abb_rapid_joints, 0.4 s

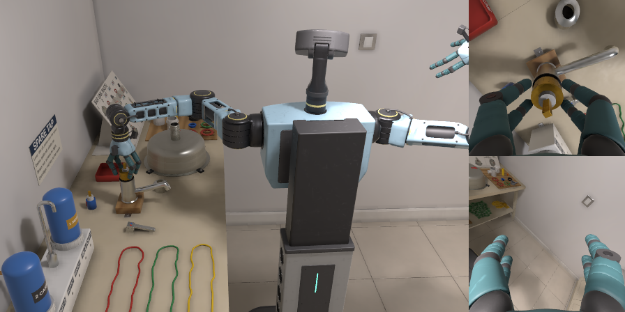R joints 92 121 -35 97 -48 95 -141, 265 -500 1353, 79 29 -53, 55 -72 42, 112, tips 19 -66 131, 19 66 131, -19 66 131, -19 -66 131. L joints 87 17 89 98 -87 -92 -52, 220 632 975, 0 0 -100, -46 -89 0, 44, tips 18 30 131, 19 -30 131, -19 -30 131, -19 30 131. Torso joints 710. Base. Camera -1166 326 1808, 87 -6 -49, -7 -100 0
T_ROB_R: MoveAbsJ [91.9,121.3,-35.5,96.8,-48.0,94.5,-141.4], vmax, fine, tool0;
T_ROB_R: g_MoveTo 111.7;
T_ROB_R: Set_thumb [18.6,-65.8,131.2];
T_ROB_R: Set_index [18.6,65.7,131.2];
T_ROB_R: Set_middle [-18.6,65.7,131.2];
T_ROB_R: Set_ring [-18.6,-65.7,131.2];
T_ROB_L: MoveAbsJ [87.0,17.3,89.1,97.9,-87.4,-92.0,-52.4], vmax, fine, tool0;
T_ROB_L: g_MoveTo 43.6;
T_ROB_L: Set_thumb [18.3,29.7,131.2];
T_ROB_L: Set_index [18.6,-30.1,130.8];
T_ROB_L: Set_middle [-18.6,-30.5,130.9];
T_ROB_L: Set_ring [-18.6,30.1,130.8];
Set_torso [709.8];
Set_base [0.0,0.0,0.0];

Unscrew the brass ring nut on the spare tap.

T_ROB_R: MoveAbsJ [91.9,121.4,-35.5,96.8,-47.9,94.5,-141.4], vmax, fine, tool0;
T_ROB_L: MoveAbsJ [86.3,17.2,88.9,98.2,-86.6,-92.5,-114.8], vmax, fine, tool0;
T_ROB_L: g_MoveTo 44.5;
T_ROB_L: Set_thumb [18.3,29.6,131.2];
T_ROB_L: Set_index [18.6,-30.4,130.9];
T_ROB_L: Set_middle [-18.6,-30.3,131.0];
T_ROB_L: Set_ring [-18.6,30.0,130.8];
Set_base [-0.1,0.0,0.0];
